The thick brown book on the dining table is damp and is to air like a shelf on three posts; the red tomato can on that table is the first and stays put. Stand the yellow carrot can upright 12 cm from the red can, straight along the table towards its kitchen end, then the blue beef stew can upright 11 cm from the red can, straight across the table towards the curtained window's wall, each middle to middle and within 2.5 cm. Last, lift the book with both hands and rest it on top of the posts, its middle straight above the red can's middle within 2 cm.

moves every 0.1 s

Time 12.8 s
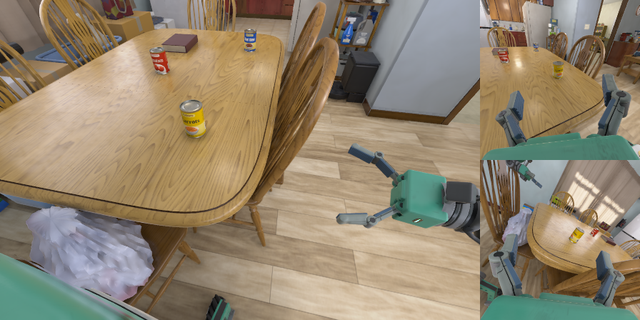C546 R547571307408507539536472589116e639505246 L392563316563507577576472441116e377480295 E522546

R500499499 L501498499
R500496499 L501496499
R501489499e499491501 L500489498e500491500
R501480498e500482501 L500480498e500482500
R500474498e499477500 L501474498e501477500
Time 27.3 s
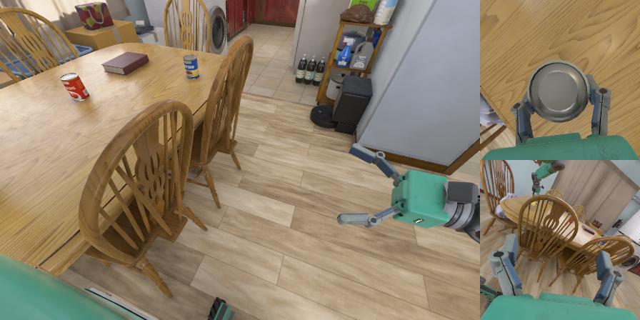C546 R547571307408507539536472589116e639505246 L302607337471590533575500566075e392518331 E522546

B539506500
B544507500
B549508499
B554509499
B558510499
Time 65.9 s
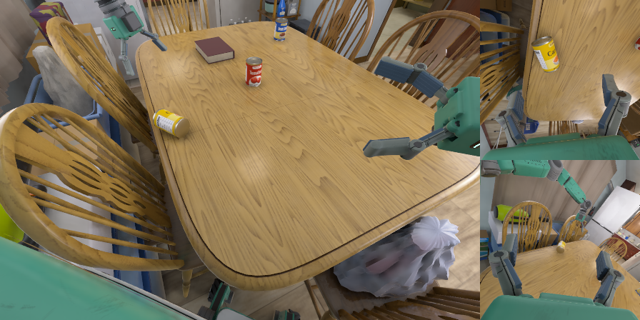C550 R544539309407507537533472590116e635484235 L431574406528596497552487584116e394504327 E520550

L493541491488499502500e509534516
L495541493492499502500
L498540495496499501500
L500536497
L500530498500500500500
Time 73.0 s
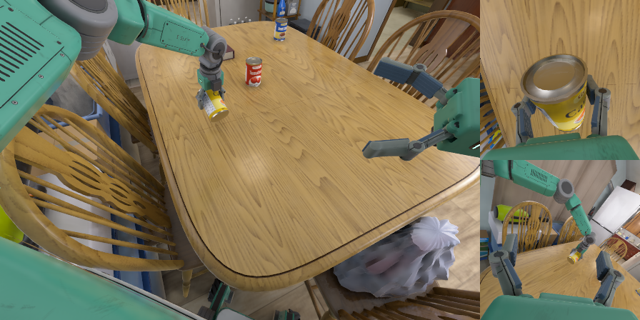C550 R544540309407507536533472590116e634484234 L475612415489598519584499554074e437523340 E520550

L526491504512511507500
L526492504512512506500
L526493504512512506500
L525494505512512505500
L525495505513512504500
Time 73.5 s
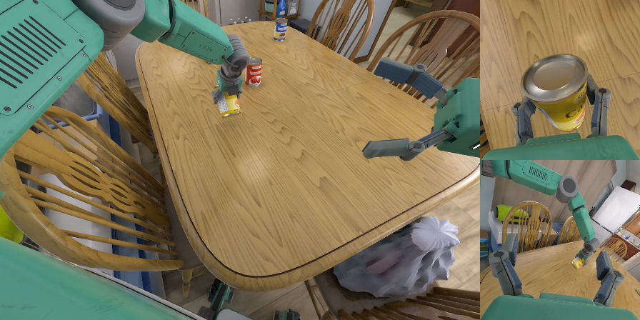C550 R544540309407507536533472590116e634484234 L488611419485589543594500534074e449519338 E520550

L525495505513512504500
L526495504513512504500
L526495504514512503500
L525496504514512502500
L525497504514512501500e529507492
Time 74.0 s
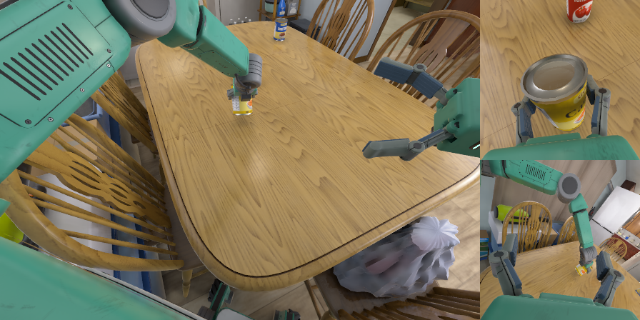C550 R544540309407507536533472590116e634484234 L503610423492574567599500512074e461518334 E520550

L525498505514511501500
L525498505514511500500
L524498504514512499500
L524499504514512499500
L524500504514512499500
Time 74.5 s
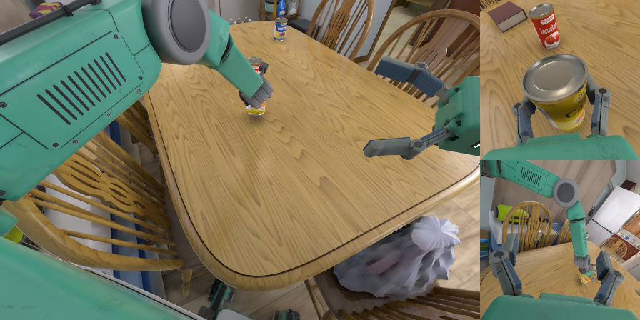C550 R544539309407507536533472590116e634483234 L517611426509554584599500489074e473523330 E520550

L524500505514512498500
L523500505514511497500
L520499504512510496500
L517499503510509497500
L511497503508507498500e495523503
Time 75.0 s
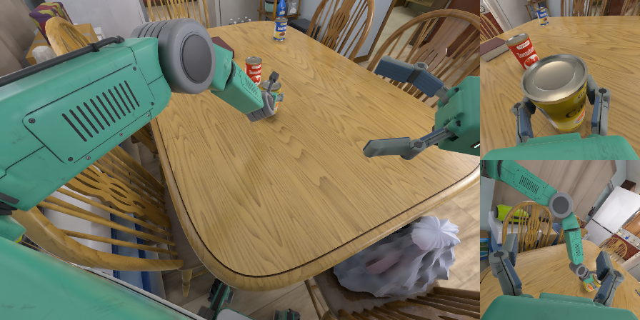C550 R544539309407507537533472590116e634483234 L530613428528535589595500470074e474535331 E520550

L506497502506504498500e493518502
hold
hold
hold
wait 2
L498497499
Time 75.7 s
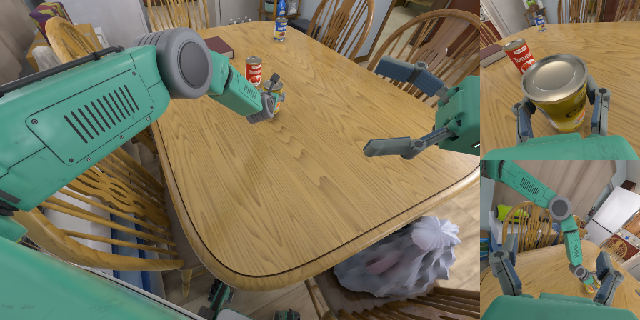C550 R544539309407507536533472590116e634483234 L531613429531531590595500468074e472539332 E520550

hold
L498498499
L498500499
L498502498
L499503498501500500500
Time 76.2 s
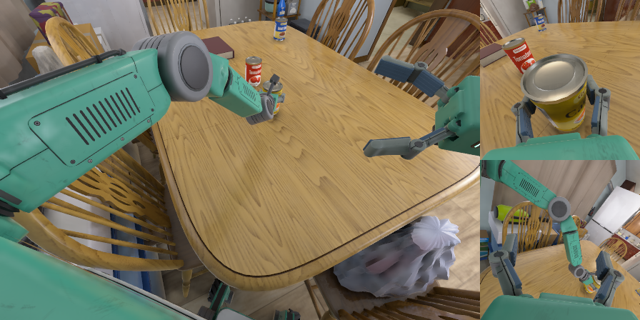C550 R544539309407507536533472590116e634483234 L531614429531531590595500468074e472540332 E520550

L499504498
L498504498
L498500499
L498499499500500500531
hold
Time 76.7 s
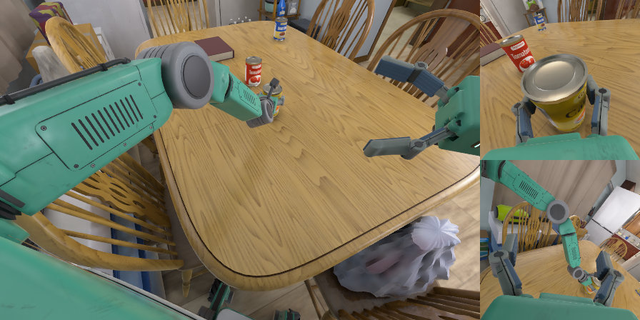C550 R544539309407507536533472590116e634483234 L531617429531531590595500468074e473543331 E520550

hold
hold
hold
L498501498
hold
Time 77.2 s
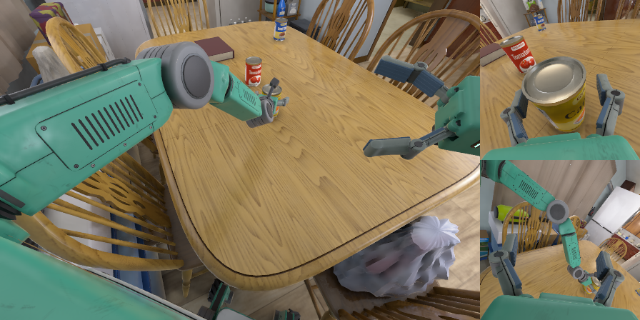C550 R544539309407507536533472590116e634483234 L531616430531531590595500468105e473543331 E520550

hold
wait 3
L498499499
L497499499
hold
hold
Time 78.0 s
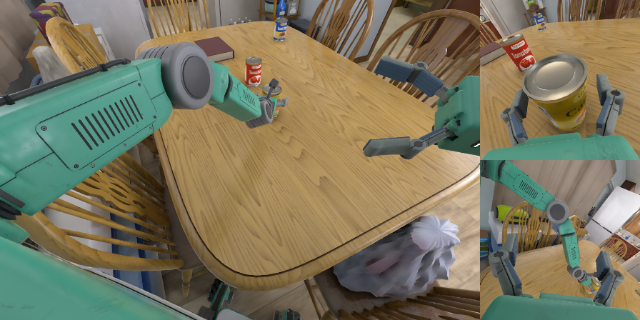C550 R544539309407507536533472590116e634483235 L531617430531531590595500468105e472544332 E520550

L498498499
hold
L498497498
L497495495
L496492491
L495487486
L493481481500500500511
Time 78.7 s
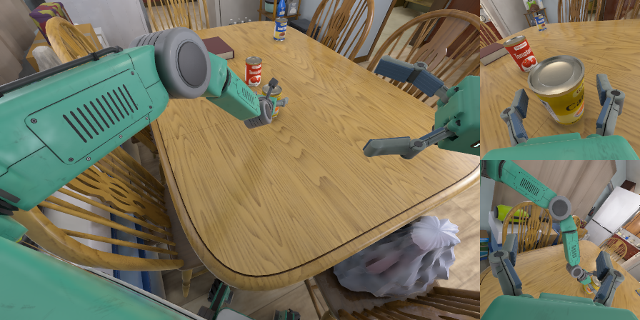C550 R544539309407507536533472590116e634483234 L529614426531531590595500468105e471537332 E520550

L491473478
L490467480e484465505
L486462485499499500500e480463504
L479461493e481461500
L471462501498499501500
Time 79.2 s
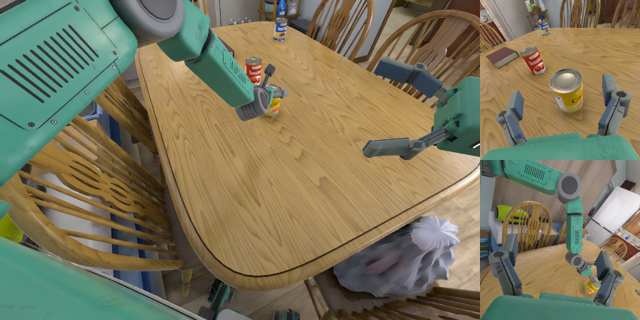C550 R544539309407507536533472590116e634484235 L523598417530531590595500468116e463516334 E520550

L465464507497498502500
L461465511496497502500
L459467513496497501500
L457468514496497501500e476474495
L456470513496496502500
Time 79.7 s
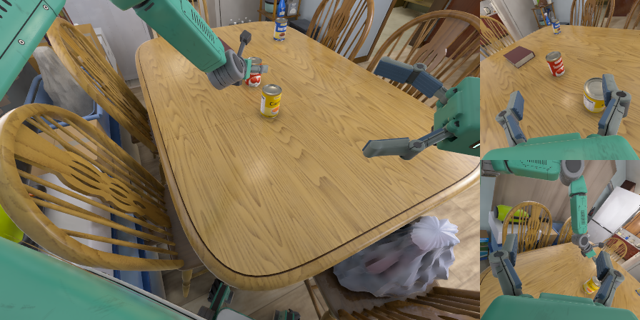C550 R544539309407507536533472590116e634484235 L503580423525538589596501473116e449498331 E520550

L455473511496496502500
L453476510496497502500
L450479509496497502500e477483493
L449480508496496502500e481484491
L449480507495496502500e482485491
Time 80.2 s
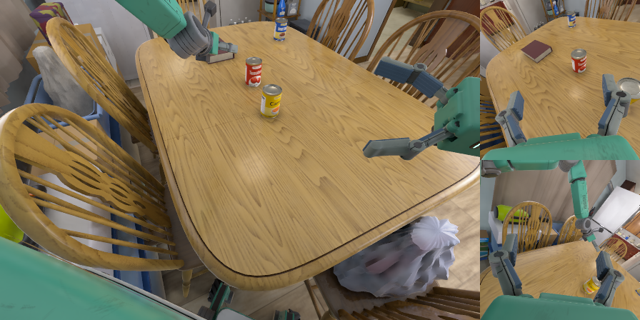C550 R544539309407507536533472590116e634484235 L477568429518546587598503479116e435486327 E520550

L450481505495496501500e483486491
L450481503495496501500
R499499499 L449482501495496501500
L449481501495496501500
L449482499495496501500
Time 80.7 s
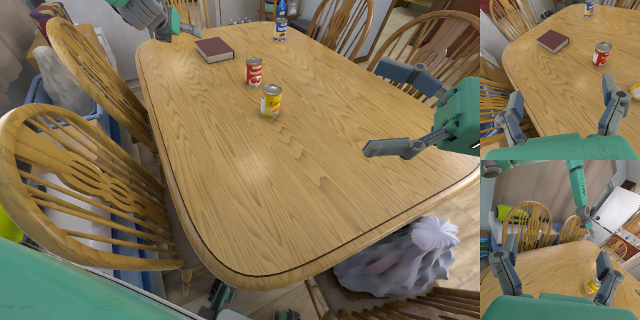C550 R544539309407507536533472590116e634484235 L450559431511554583599503485116e424478320 E520550

L449482497496496501500
L449483496495496501500
L449484494495496501500
L450484492495496501500
L449484491495496501500
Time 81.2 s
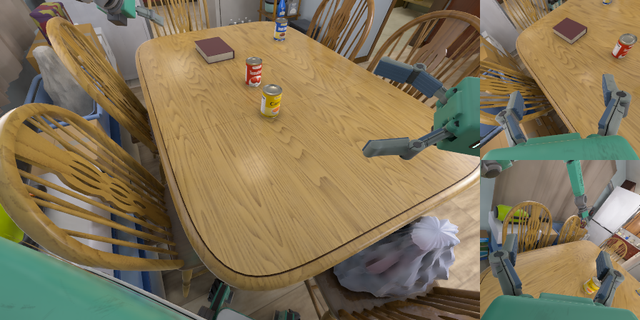C550 R544539309407507536533472590116e634484235 L422551428505562579600503492116e417471313 E520550

L449485489495496501500
L450488487495496500500
L450488486495496500500e489497494
L450490484494496500500e488498494
L450491482494495500500
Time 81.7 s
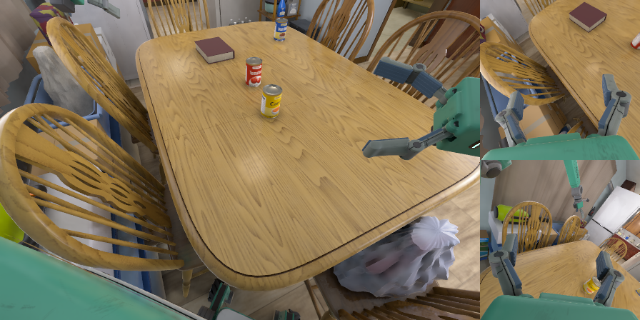C550 R544540309407507536533472590116e635484235 L395545422500569572600502498116e410468308 E520550

L452492480495495499500
L453493479495496499500
L452496477495496499500
L455497477495496499500
L460498478495496499500
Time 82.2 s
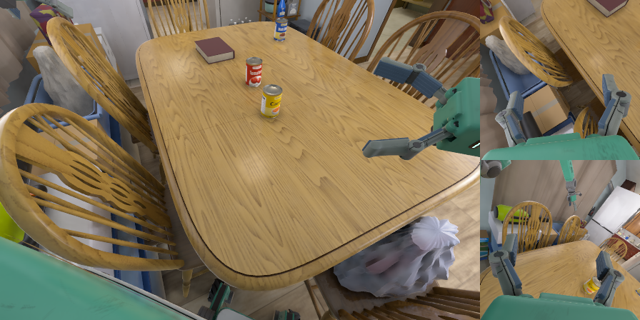C550 R544540309407507536533472590116e635484235 L369543410496576565600500506116e402468303 E520550

L468497482496497500500
L479498487497498500500
L488498492
hold
L500497498
